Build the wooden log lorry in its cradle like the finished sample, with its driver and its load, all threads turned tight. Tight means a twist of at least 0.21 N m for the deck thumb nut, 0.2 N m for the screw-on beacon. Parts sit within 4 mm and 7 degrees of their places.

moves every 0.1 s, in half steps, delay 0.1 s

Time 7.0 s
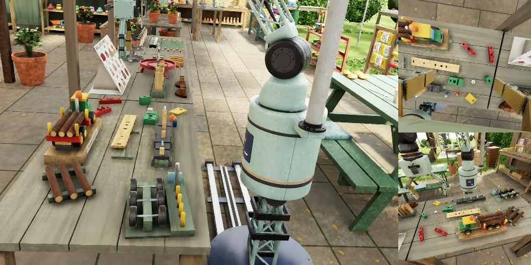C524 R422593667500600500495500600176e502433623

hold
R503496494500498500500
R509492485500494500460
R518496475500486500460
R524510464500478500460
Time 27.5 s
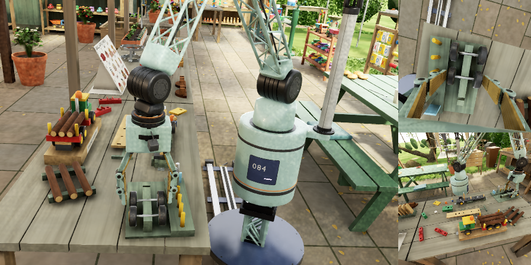C524 R473654474500600500401500484118e519475527

hold
R500500500500500500460
R500500500500500500460
R500500500500500500460
R500500500500500500460
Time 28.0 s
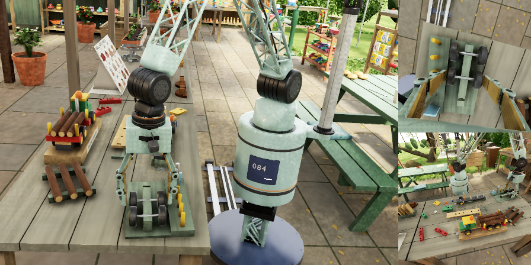C524 R473655474500600500401500484114e519475527

R500500500500500500460
R500500500500500500490
R500500500500500500490
R500500500500500500490
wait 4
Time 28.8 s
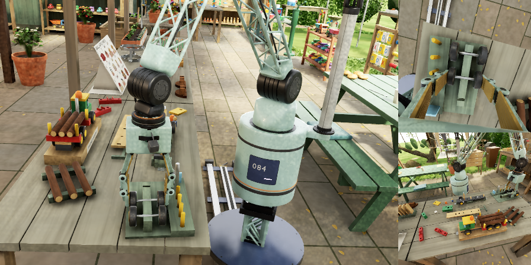C524 R473655474500600500401500484098e519475527

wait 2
R500484502
R499464504
R497442520
R493434541500502500500
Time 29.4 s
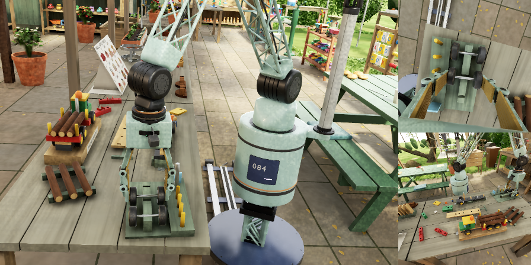C524 R473650475500600500401500484098e521473529

R491442567
R487456587500504498500
R487474599502504498500
R489482604504504499500
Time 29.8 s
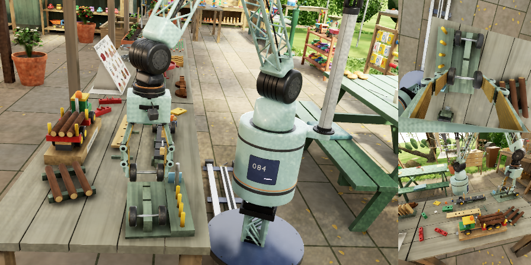C524 R470638491500600498401499486098e524464543

R490492604
R492496604504504501500
R494500605504504501500
R498498605504504501500
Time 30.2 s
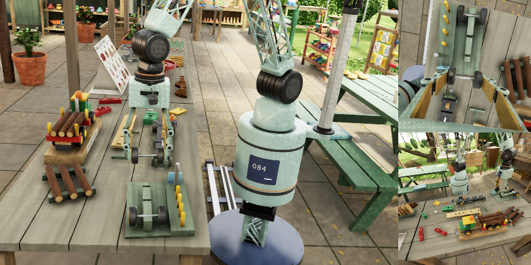C524 R468637514500600498401499489098e525458557

R502498606
R507498605506504499500
R509500605506504499500
R511500603
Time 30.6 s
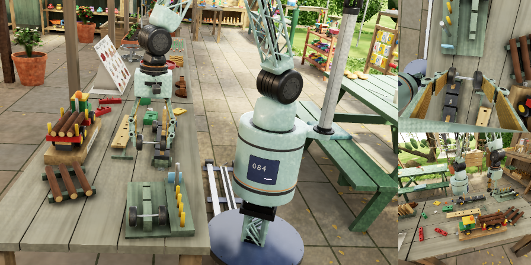C524 R469636537500600498400500492098e526453569

R515500604504504501500
R517502604
R518508598504504499500
R516514588
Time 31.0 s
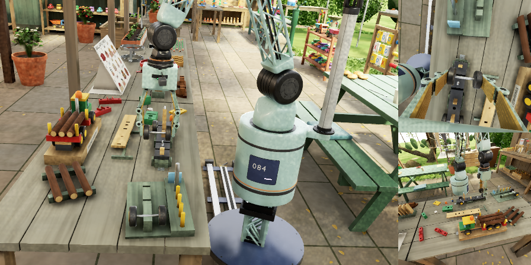C524 R472636559499600497400499494098e528450582

R514520571506502499500
R513522555
R508524536
R504524523
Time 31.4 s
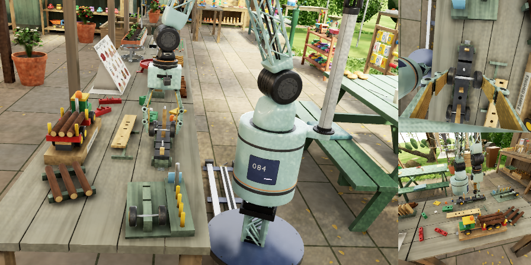C524 R475641574499600498400499495098e526450589

R502520513
R501516506
R502512502
R500510500
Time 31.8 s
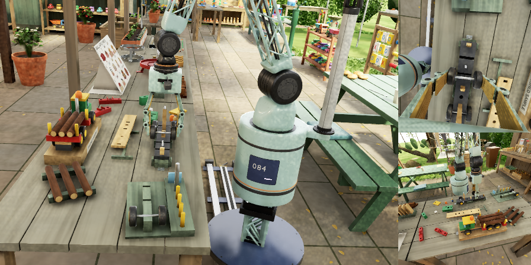C524 R476645576500600500400500495098e521452589

hold
hold
hold
R500508502
R500518502500498500500
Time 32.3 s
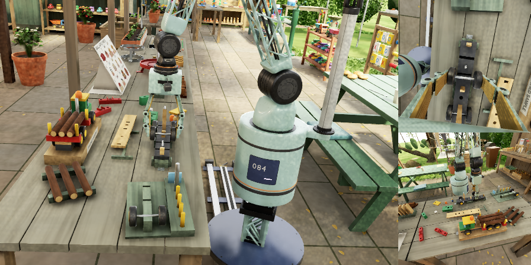C524 R476646576500600500400500495098e520452588

R500528500
R502530500
R500528500
R500524500
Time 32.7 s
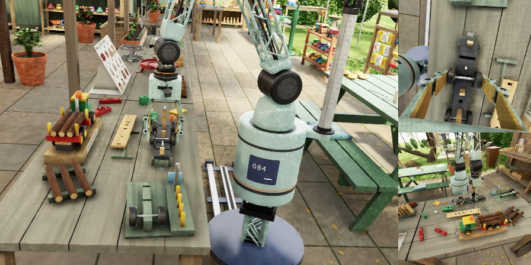C524 R476652577500600500400500494098e514455587

R498520500
R500516500
hold
R500502500
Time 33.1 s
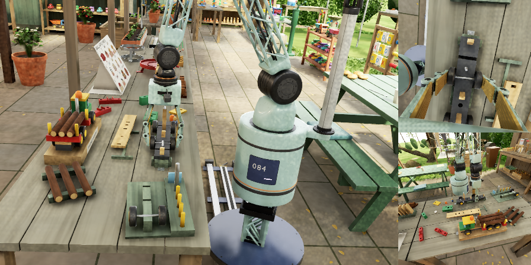C524 R476656576500600500400500494098e509458585

hold
hold
R500500500500500500513
hold
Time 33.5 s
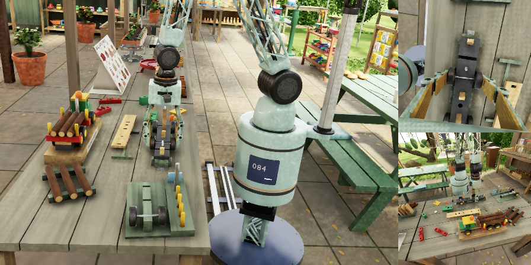C524 R476656576500600500400500494098e509459585

hold
hold
R500498500
R500482500
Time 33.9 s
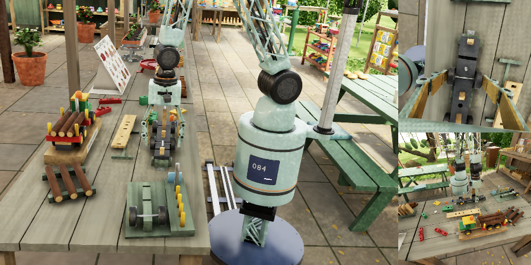C524 R476656576500600500400500494112e509459585

R500464500
R501442496
R500432488500500500506
R500434462
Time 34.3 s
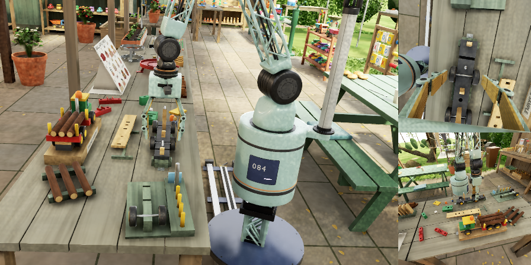C524 R476647576499600500400499494112e517454587

R499448433500498498500
R499464411
R501474399
R500484392498498500500
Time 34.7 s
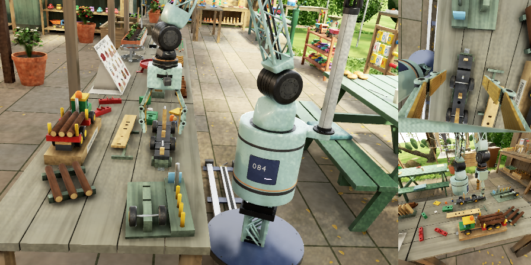C524 R476636561499600501400499494118e529449584

R500488391496496499500
R500490391
R500490392496498497500
R498492390496496499500
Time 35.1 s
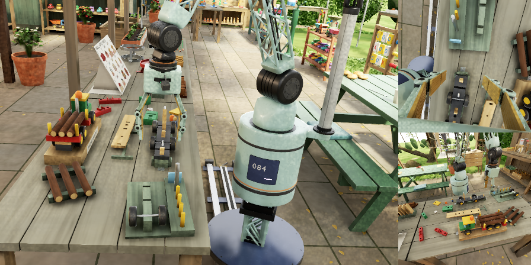C524 R476633537499600502400499492118e532450572

R498492390494496499500
R500490391
R500490391494498499500
R500492391496496499500
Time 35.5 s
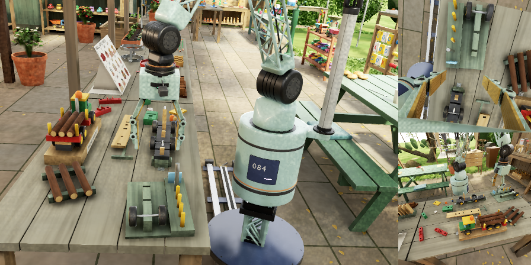C524 R475630514499600502401500490118e532453561

R500490391
R500494391494498499500
R500496391494498499500
R500500391496496499500
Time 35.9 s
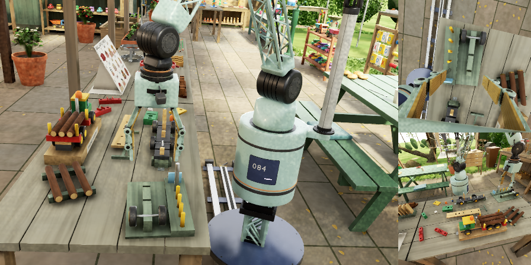C524 R476628491500600502401500488118e532457549

R500508391
R499518396496498499500
R498526404
R499534423
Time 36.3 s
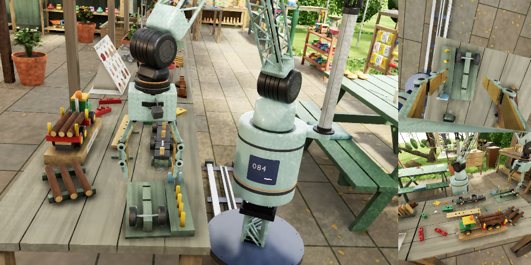C524 R476630468500600502401500486118e530465536

R501540443496498501500
R499538467
R499534482
R499526492
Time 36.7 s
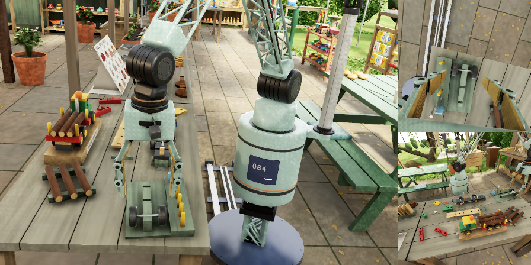C524 R475637457500600502401500485118e528472525

R501520494496500499500
R500514498
R500510500
hold
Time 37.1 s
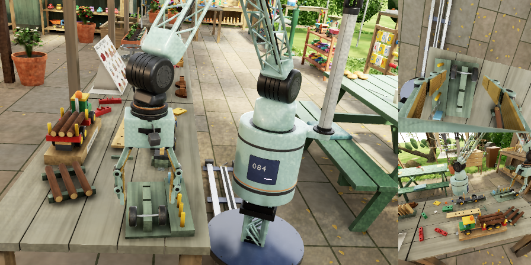C524 R475642456500600500401500485118e526474523

hold
hold
R500518500
R502538500
R502552500
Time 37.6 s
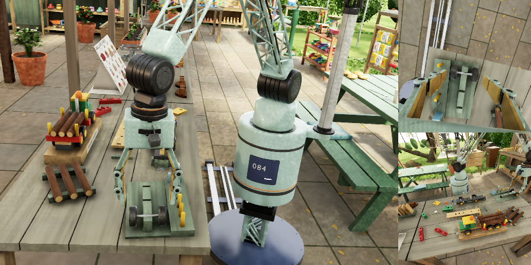C524 R476643456500600500401500485118e525475523

R502550500
R500538500
R500524500
R500510500
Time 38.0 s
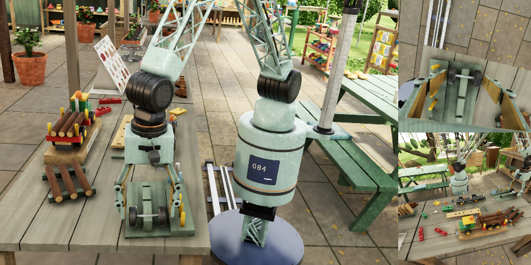C524 R476653456500600500401500485118e522480518

hold
hold
R500500500500500500460
R500500500500500500460
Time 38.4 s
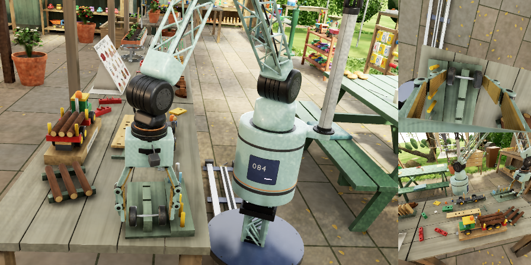C524 R476655456500600500401500485118e522481518

R500500500500500500460
R500500500500500500460
R500500500500500500460
R500500500500500500490
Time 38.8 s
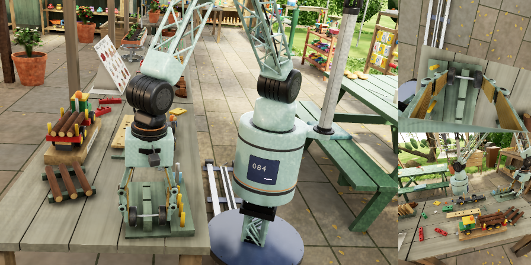C524 R476655456500600500401500485098e522481518

R500500500500500500490
R500500500500500500490
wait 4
R500482500
R500462502
R497436516
R494424534500502500500
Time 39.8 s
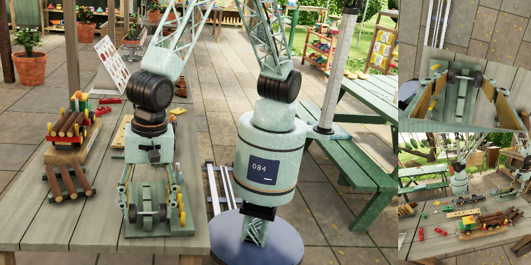C524 R476651456500600500401500485098e523478519

R492426561
R488442583
R485464599502504498500
R486476605
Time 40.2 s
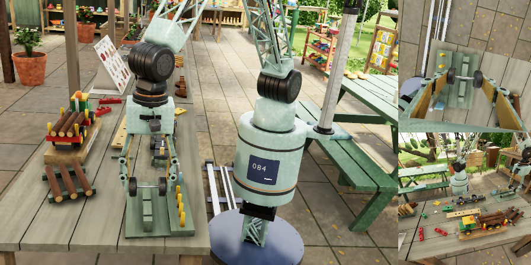C524 R474636468499600498401499486098e527467533

R488488607504504499500
R489494610
R492500608504502501500
R497504611504504499500
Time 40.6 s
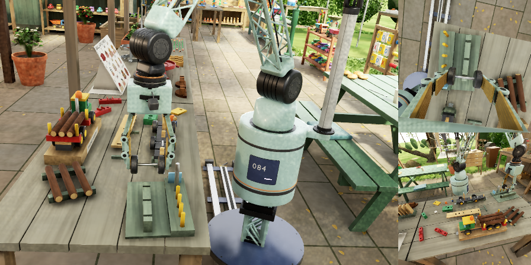C524 R471632491500600498401500489098e528460548

R500506609
R502508610506502499500
R506506610506504501500
R508506611
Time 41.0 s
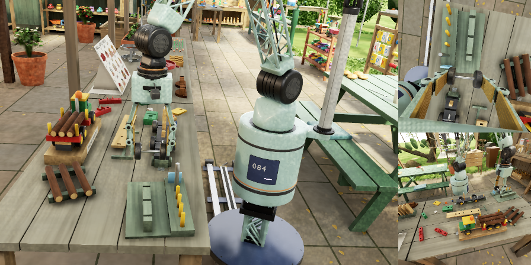C524 R471633515500600498400500491098e528455561

R510506609504502499500
R512508608504504499500
R515514604
R516518598
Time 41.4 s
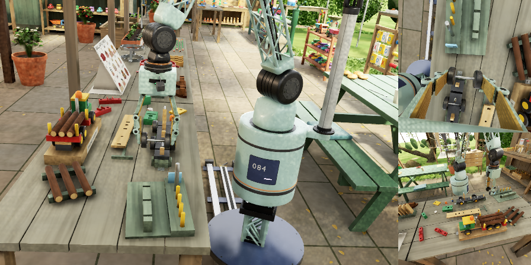C524 R473635539500600498400500494098e529451573

R513524581506502499500
R510528563
R507530542
R506528527
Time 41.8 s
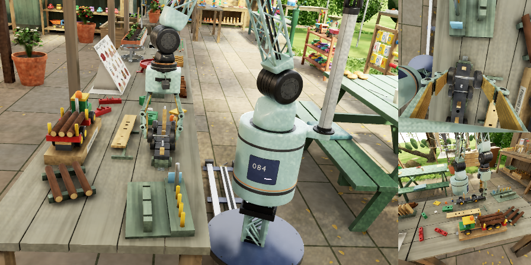C524 R476639557500600498400500495098e526451580

R504522515
R501518506
R500512502
R500510500
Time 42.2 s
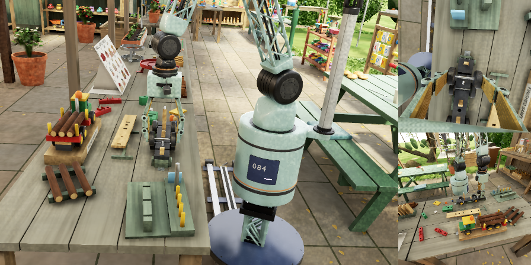C524 R476644561500600500400500495098e522453580

hold
hold
hold
hold
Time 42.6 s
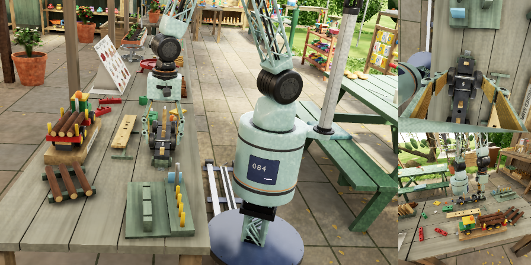C524 R477646561500600500400500495098e521453579

R500510502
R500520502
R500528500
R502530500
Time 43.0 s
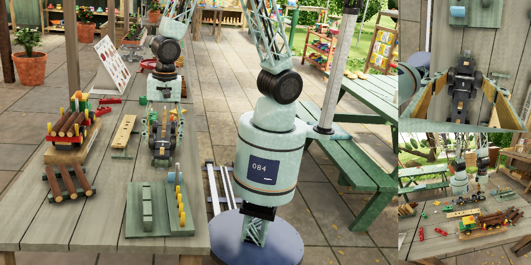C524 R476648561500600500400500495098e518455578

R500530500
R500524500
R500518500
R500516500
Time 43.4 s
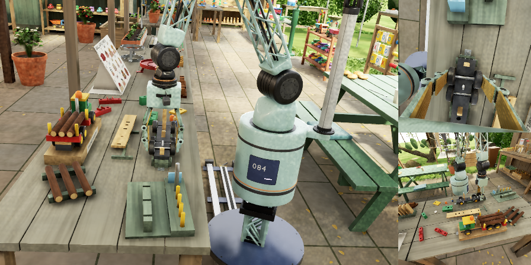C524 R476654561501600500400501495098e512458576

hold
hold
hold
hold
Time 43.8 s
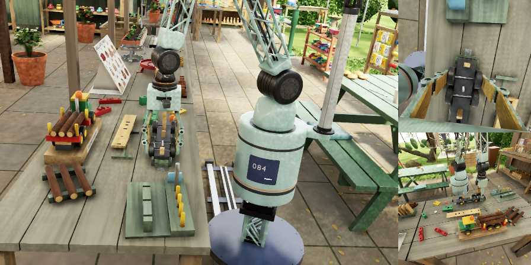C524 R477656561500600500400500495098e510460575

R500500500500500500513
hold
hold
hold
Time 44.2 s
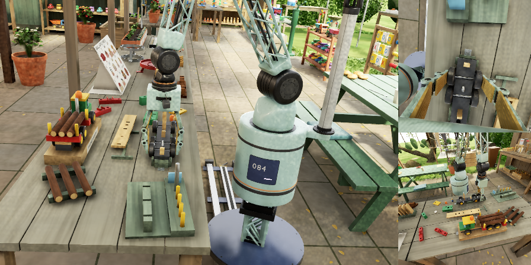C524 R477656561501600500400501495101e510460575

hold
hold
R500498500
R500484500
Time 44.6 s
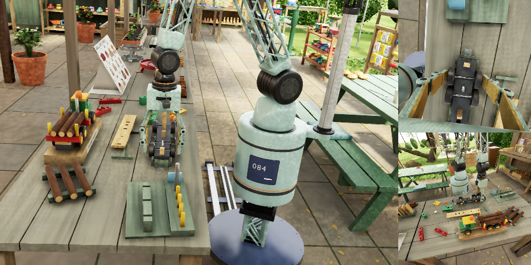C524 R477656561501600500400501495112e510460575

R500466500
R498446502
R495434507500500500460
R479440527
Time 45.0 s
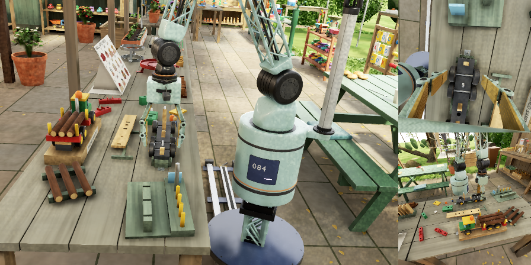C524 R476647561500600500400500495112e517455578

R461456548
R444478566500502498500
R440490577
R433502584502502500500
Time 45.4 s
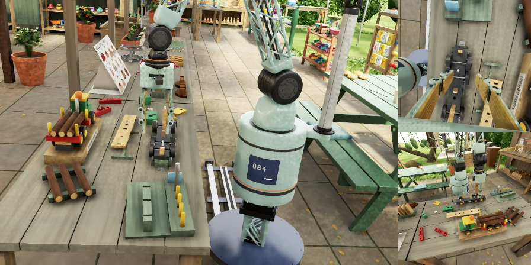C524 R467639572501600499400501496072e523451587

R433506584
R433508586504502503500
R433508586
R433510584
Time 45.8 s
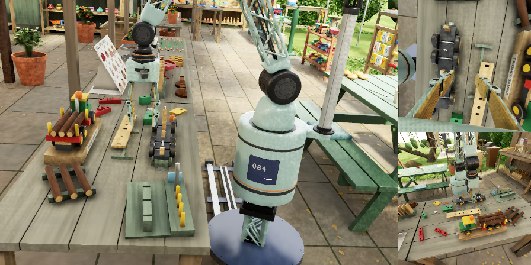C524 R453640590501600498400501497072e514454598

R433512582504502503500
R438518579
R445522574
R453528559
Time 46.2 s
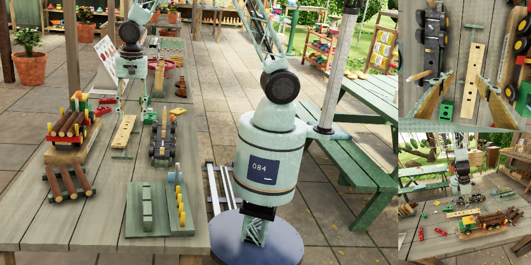C524 R439642607501600498400501498072e505459607

R466530545
R477530531506502503500
R484528520
R492522509
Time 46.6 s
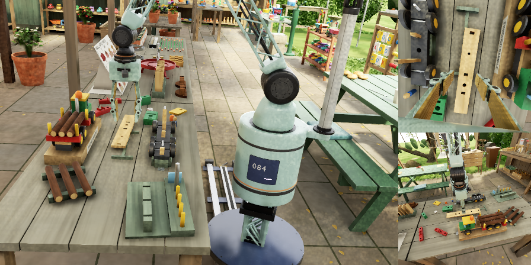C524 R432649616501600499400501499072e495466613

R497516506
R500512502
R500508502
R500504500
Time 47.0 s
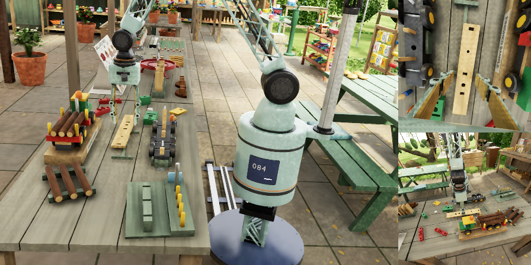C524 R431652617500600500400500498072e493467613

R500502500
hold
hold
R500510500
R498520500
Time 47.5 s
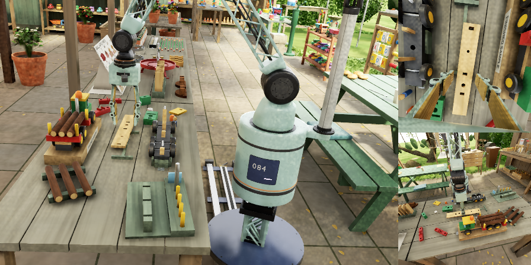C524 R431652617500600500400500499072e492468613

R498528500
R500526500500500502500
R500520500
R500512500
